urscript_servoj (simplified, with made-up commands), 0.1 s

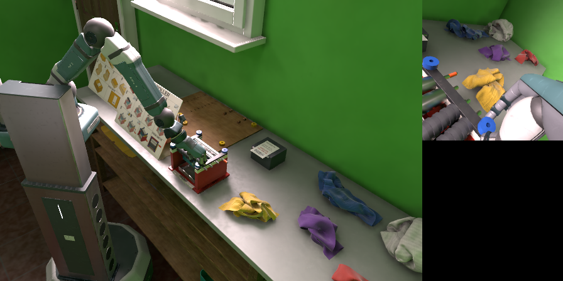R joints 101 35 113 -7 18, -24 -564 1004, 17 -9 -98, -42 -91 1, 8, tips 8 30 123, 16 60 125, 6 45 63. Torso joints 747. Base. Camera -1051 -747 1890, 80 11 -59, 15 -99 2
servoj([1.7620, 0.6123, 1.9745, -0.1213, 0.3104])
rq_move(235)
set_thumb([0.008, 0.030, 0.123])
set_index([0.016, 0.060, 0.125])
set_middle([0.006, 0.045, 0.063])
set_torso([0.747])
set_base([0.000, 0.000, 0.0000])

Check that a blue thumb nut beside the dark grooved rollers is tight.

servoj([1.7739, 0.6096, 2.0142, -0.1894, 0.4617])
rq_move(255)
set_thumb([0.023, 0.061, 0.110])
set_index([0.022, 0.031, 0.111])
set_base([0.000, 0.000, -0.0003])
